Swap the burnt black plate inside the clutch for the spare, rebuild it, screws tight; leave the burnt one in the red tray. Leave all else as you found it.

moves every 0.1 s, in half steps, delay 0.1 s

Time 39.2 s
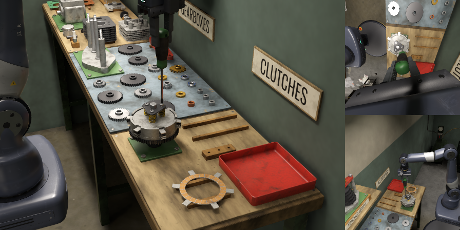C530 R494603514500600500579500562031e429529464

R503498496500616498500
R503500496500618500500
R502500498500616500500
R503500496498616500500
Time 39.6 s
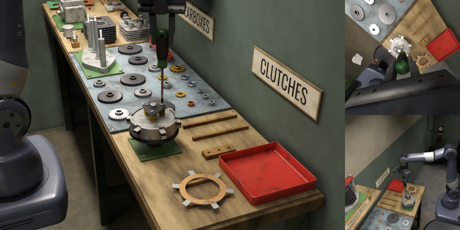C530 R495603514500600500599500489031e429529464

R501498496498618500500
R501500494500618498500
R499500494500616498500
R499500494500616500500
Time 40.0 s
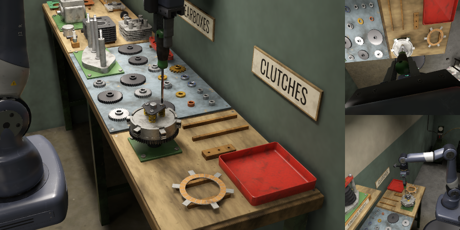C530 R495603513500600500546500411031e429529464

R499500496498616500500
R499500496498618500500
R496500497500616498500
R496498497500616498500
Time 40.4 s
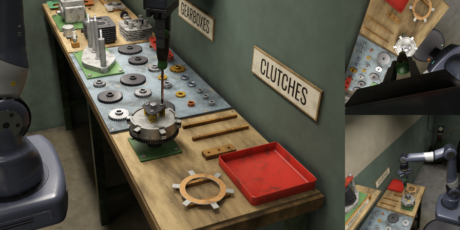C530 R495603512499600500461500408031e429529464

R496498497500616498500
R496500497500618498500
R496500497500618498500
R498500500498608500500
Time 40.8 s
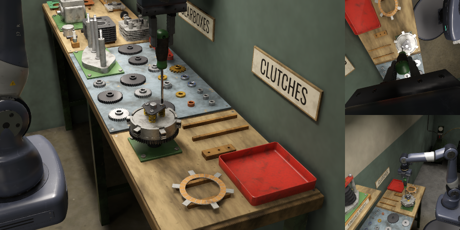C530 R494603512500600500404500473031e428528463

R498506500500568500500
R500512500500514500500
R502510498500454498500
R504508499500406498500
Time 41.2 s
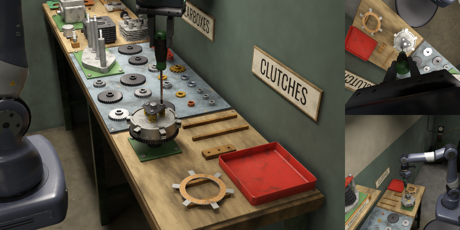C530 R494604512499600500402499522031e428528463

R505508497502384500500
R506508499502380500500
R504508501502380498500
R504508501502380498500
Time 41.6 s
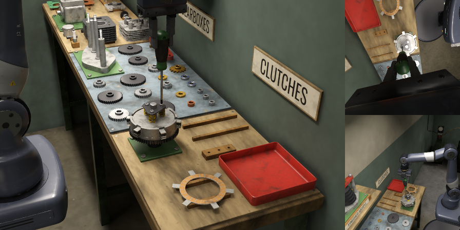C530 R494604512499600500410499457031e429529464

R504508501502380498500
R504508503502380500500
R504508503502380498500
R502508502502378498500
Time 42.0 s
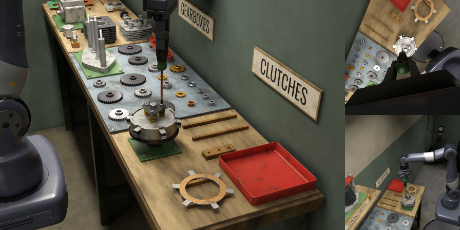C530 R495604513499600500488500401031e429529464

R501508504502378498500
R501508504502380500500
R500508502502380500500
R498508502502380500500
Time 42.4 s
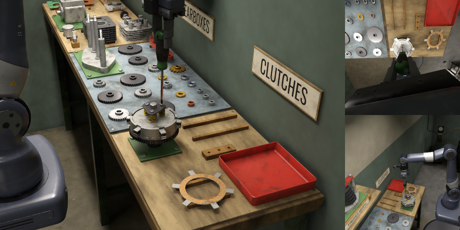C530 R495604513499600500570500429031e429529464

R498508502502380500500
R498508502502380500500
R498508500502380500500
R496508499502378500500
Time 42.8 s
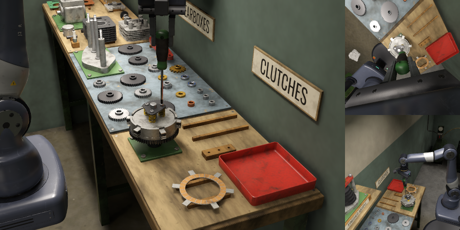C530 R494604514500600500600500509031e429529464

R496508499502380500500
R498508498502380500500
R498508498502378500500
R498508498502388500500
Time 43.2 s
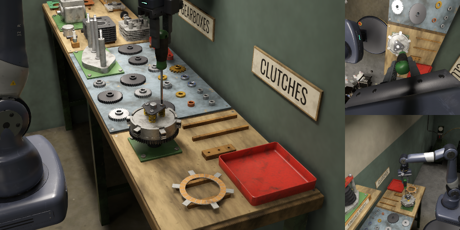C530 R494604514500600500564500577031e428529464

R498508498500428500500
hold
R500508498500494500500
hold
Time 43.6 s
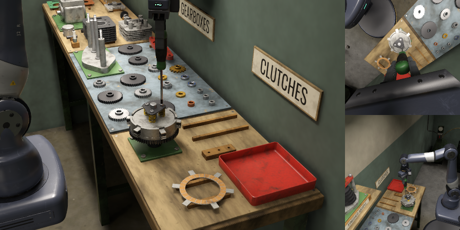C530 R494604513500600500506500600031e428529464

hold
R500500500500504500500
R500494500500518500500
R500490500500556498500
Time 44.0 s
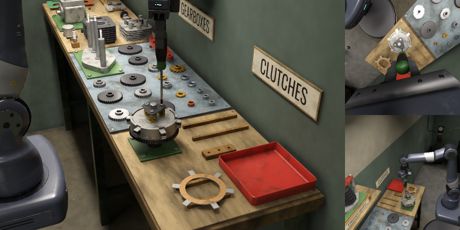C530 R494604513500600500509500600031e428529464

R500488500500594498500
R500490500500612500500
R500490500500614500500
R498492502498616500500
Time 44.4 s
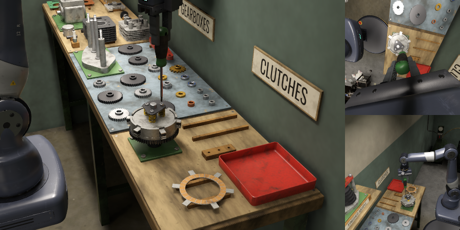C530 R494602514500600500571500571031e428528463

R494492501498614500500
R490496500500616500500
R488498498500616498500
R486498498498616498500
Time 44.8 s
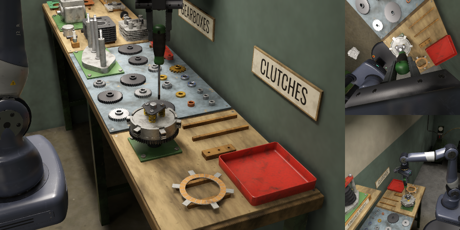C530 R492601514500600500600500491031e427528463

R484498499500614500500
R484498497500614500500
R484498497500616500500
R484498497500616500500
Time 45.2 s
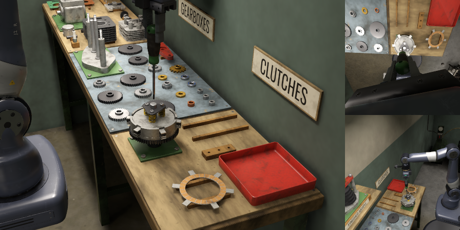C530 R489600514500600500558500419031e425528462

R484500497500614500500
R486500498498614500500
R488500498498614498500
R490502496500614498500
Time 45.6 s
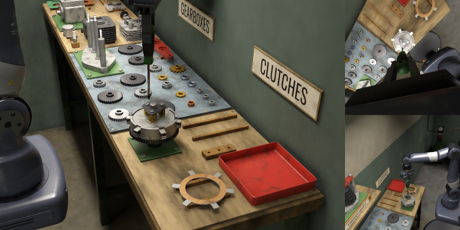C530 R486601514499600500486500401031e423527461

R492504497500614498500
R496506497500616500500
R496508497500616500500
R496510497500614500500
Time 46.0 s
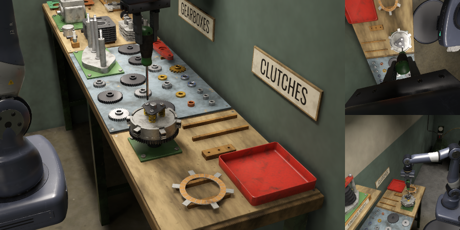C530 R485602514500600500410500456031e422527460

R496510499498608498500
R498512500498568498500
R500512498500516500500
R501510496502454500500
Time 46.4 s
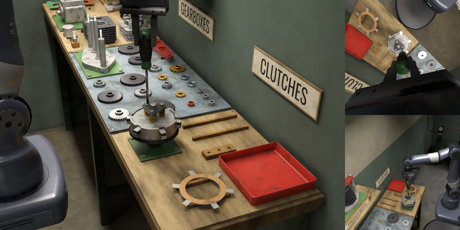C530 R484604514500600500401500516031e422527460

R502510498500406502500
R502510498500384502500
R504510499500380502500
R504510499502378502500
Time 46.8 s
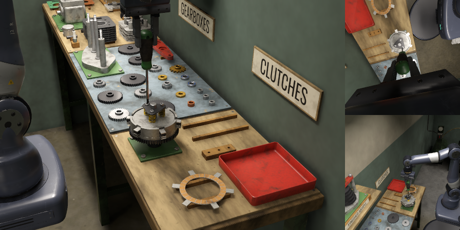C530 R484604514500600500408500461031e422527460

R504510501500380502500
R502510502500380500500
R502510502502378500500
R500510502502380502500
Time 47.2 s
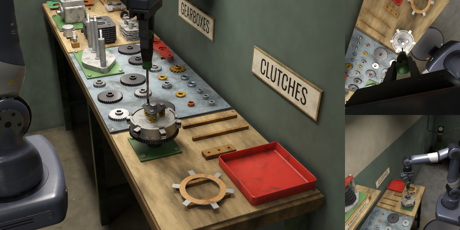C530 R485604514500600500484500401031e423527461

R500510502500380502500
R500508502500378502500
R500508502502380502500
R498508502502380502500
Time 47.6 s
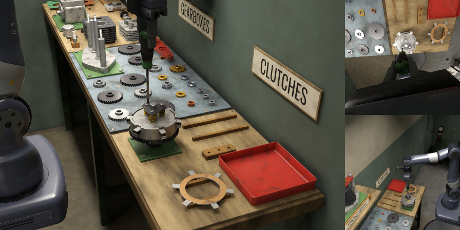C530 R485604515500600500566500425031e423527461

R496508501500378502500
R498508502502378500500
R498504500502378500500
R498504500502380500500
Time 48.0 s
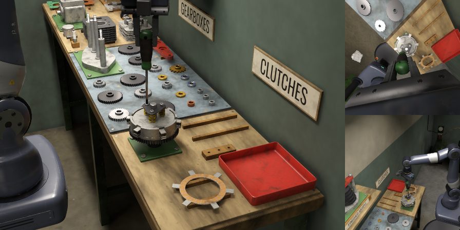C530 R485604515499600500600501505031e423527461

R498504500502380500500
R498502498502380500500
R498502498502378500500
R499502496502380500500
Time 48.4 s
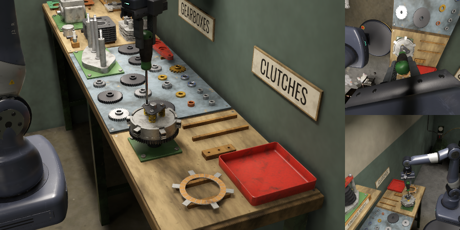C530 R484605515499600500559500581031e423527461

R499502496502388500500
R498494498500434500500
R500488498500492498500
R500486500500552498500
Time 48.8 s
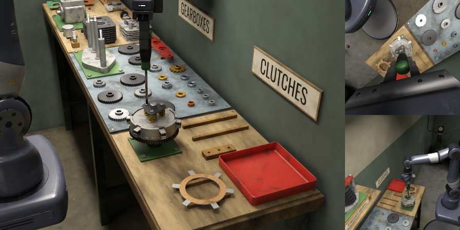C530 R484604515500600500502500600031e422527461

R502494500500596500500
R502498500500614500500
R502500500500616500500
R502498500498616498500
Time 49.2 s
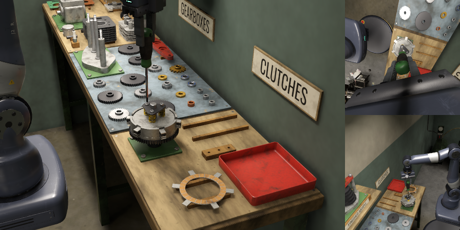C530 R484603515500600500566500575031e422527461

R504498499498618500500
R504500499500618500500
R503500496500616498500
R501500496498616498500
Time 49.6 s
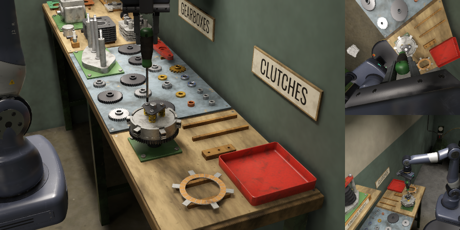C530 R485603515500600500600500497031e423527461

R503498496500618500500
R503500496500616500500
R501500496500618500500
R499500496500616498500
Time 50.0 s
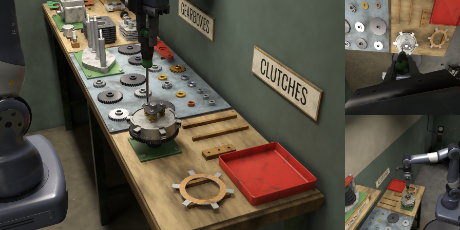C530 R485603515500600500561500421031e423527461

R499498494498616498500
R499498494498616500500
R499498496500616500500
R498500498500618498500
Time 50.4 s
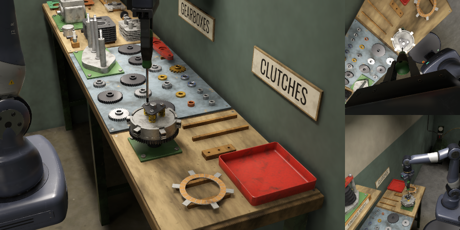C530 R485603514500600500478500402031e423527461

R496500497500618498500
R496498497500618498500
R496498497500618500500
R496498497500616500500
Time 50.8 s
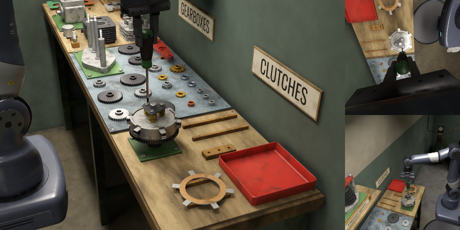C530 R485603514500600500416500446031e422527460

R496500497498608500500
R498498500498568500500
R500498500500524500500
hold
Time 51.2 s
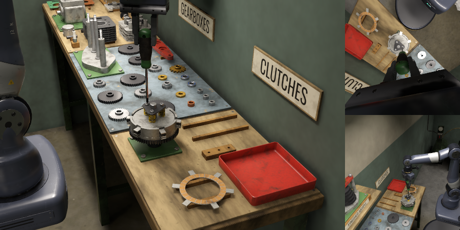C530 R484603514500600500401500517031e422527460

hold
R498506498
R496514497500490498500
R498510498500450498500
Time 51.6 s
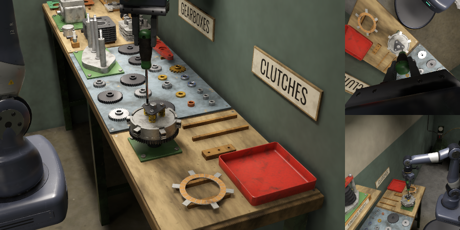C530 R484604514500600500401500516031e422527460

R502502498500406500500
R505502497500384502500
R505502497500382500500
R502502498500380500500
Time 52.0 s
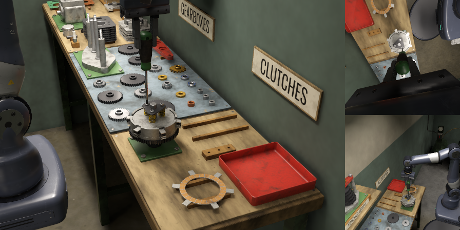C530 R484605514500600500413500450031e422527460

R504502499500380500500
R504502499500380500500
R504502501500380500500
R504502501500382500500
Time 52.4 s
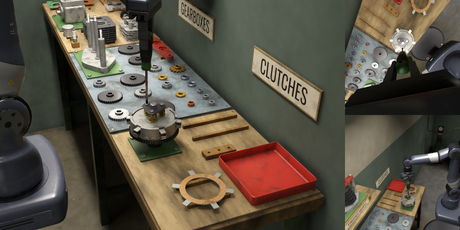C530 R485605514500600500484500401031e423527460

R502502500500380500500
R502502500500380500500
R502502500500380498500
R500502500500380500500
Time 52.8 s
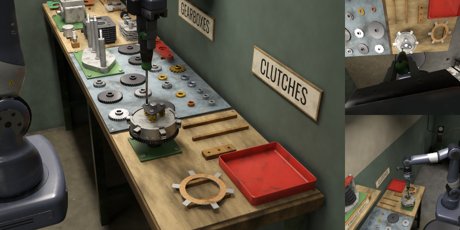C530 R485605514499600500567501426031e423527461

R500502502500382498500
R500502502500382498500
R500502500500380500500
R500502500502378500500
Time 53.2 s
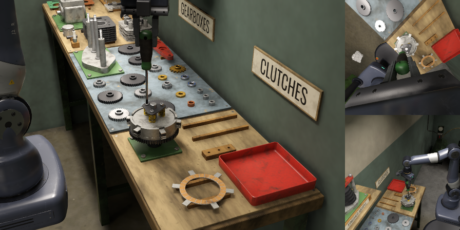C530 R484605515499600500600501505031e423527461

R498502500502380498500
R498502500502382498500
R498502498500382500500
R498502498502380500500
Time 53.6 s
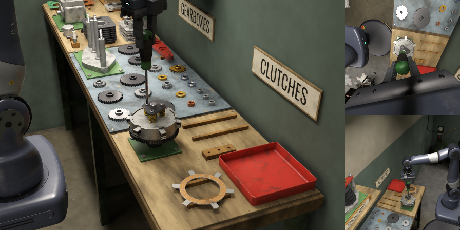C530 R484605515499600500558501581031e423527461

R498502498502390500500
R500494498500438498500
R500488498500492498500
R502488498500552498500
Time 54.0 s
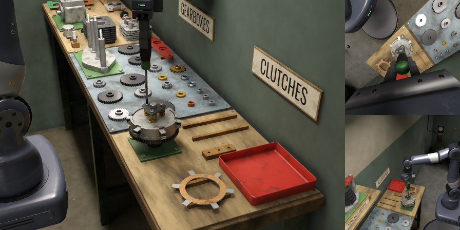C530 R484604515500600500502500600031e422527461

R502494500500596500500
R502498500500612500500
R502500500500616498500
R502500498500616498500
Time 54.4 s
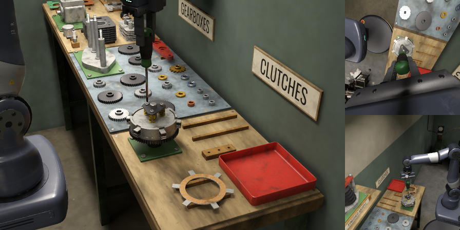C530 R484603515500600500566500575031e422527461

R502498498500618500500
R503498496500616500500
R503500496500616498500
R503500496500618498500
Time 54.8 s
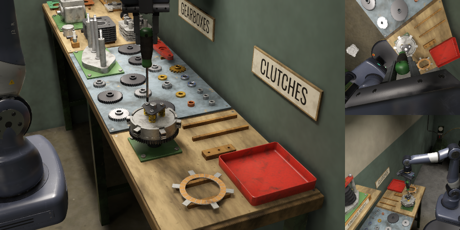C530 R485603515500600500600500498031e423527461

R501498496500618500500
R501498496500616500500
R501500496500618500500
R499500494500618500500
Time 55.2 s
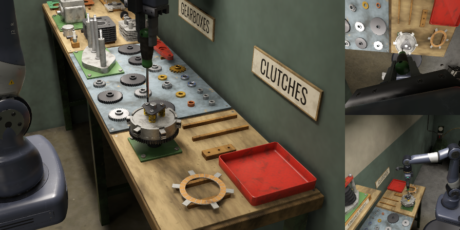C530 R485603514500600500570500428031e423527461

R499500494500616498500
R499498496498616498500
R496498497500616500500
R496498497500616500500
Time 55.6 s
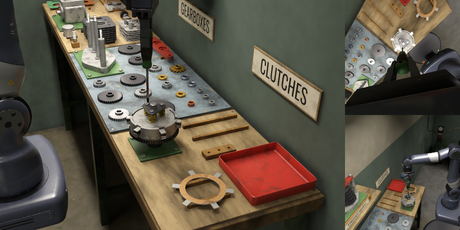C530 R485603514500600500478500402031e422527460

R496498497500618498500
R496500497500616498500
R496500497500618500500
R498498500500618500500
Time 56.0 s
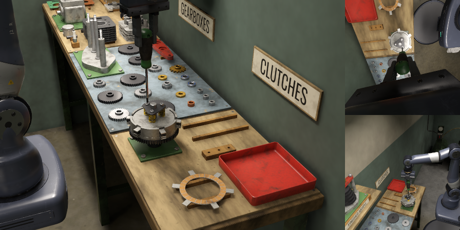C530 R484603513500600500416500445031e422527460

R498500502500608498500
R498506500500566498500
R498510498500516500500
R500508498500454502500
